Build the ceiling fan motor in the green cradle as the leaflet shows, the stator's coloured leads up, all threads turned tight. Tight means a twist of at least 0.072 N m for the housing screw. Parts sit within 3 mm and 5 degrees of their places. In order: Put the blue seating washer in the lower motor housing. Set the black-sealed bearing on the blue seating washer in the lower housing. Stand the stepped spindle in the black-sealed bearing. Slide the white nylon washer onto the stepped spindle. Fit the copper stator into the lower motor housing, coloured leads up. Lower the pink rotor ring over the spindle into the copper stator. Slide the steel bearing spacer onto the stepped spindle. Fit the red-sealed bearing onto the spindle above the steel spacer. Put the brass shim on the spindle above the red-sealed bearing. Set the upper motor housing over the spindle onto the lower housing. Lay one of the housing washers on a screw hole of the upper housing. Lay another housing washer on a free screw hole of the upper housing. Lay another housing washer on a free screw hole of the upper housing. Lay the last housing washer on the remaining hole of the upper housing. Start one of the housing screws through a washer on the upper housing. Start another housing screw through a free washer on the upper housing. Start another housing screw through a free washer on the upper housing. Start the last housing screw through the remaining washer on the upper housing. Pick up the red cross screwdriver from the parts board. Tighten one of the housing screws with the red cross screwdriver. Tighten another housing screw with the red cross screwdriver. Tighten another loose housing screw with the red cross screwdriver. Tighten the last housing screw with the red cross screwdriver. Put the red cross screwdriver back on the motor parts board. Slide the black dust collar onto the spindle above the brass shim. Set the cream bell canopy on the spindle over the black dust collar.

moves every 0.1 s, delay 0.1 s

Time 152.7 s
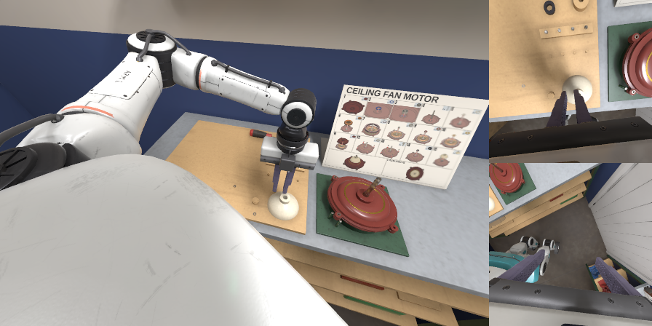C545 R599528191500600500565500424128e563486131 L522614332500600500599500483018e449531349 E549546

L472505512500483501500
L472506512500483501500
L472508513500483500500
L472509512500483500500
L473510511500483501500
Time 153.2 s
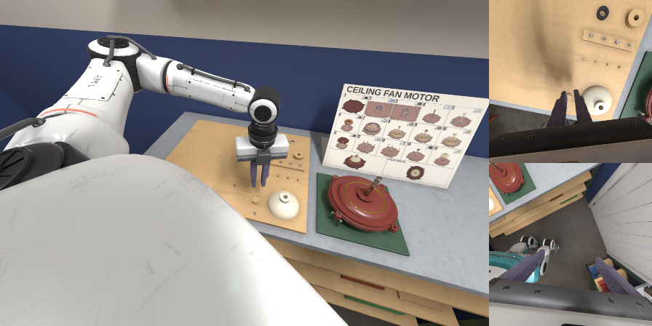C545 R599528191500600500565500424128e563486131 L506617339501600500599500516018e432534346 E549546

L473511512500483501500
L474511512500484500500
L476510510500486500500
L480509508500488500500
L489505505501493500500
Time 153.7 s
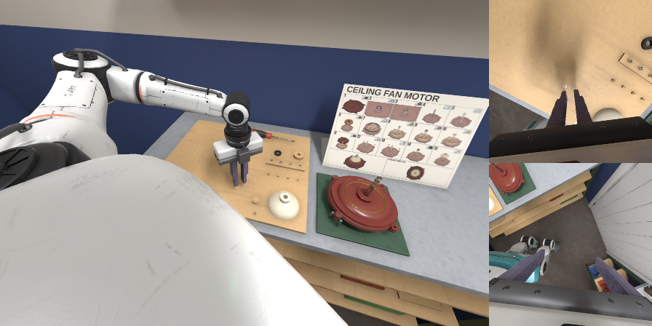C545 R599528191500600500565500424128e563486131 L492623345500600499589500545018e419538341 E549546

hold
L500500500500499501500
hold
hold
hold
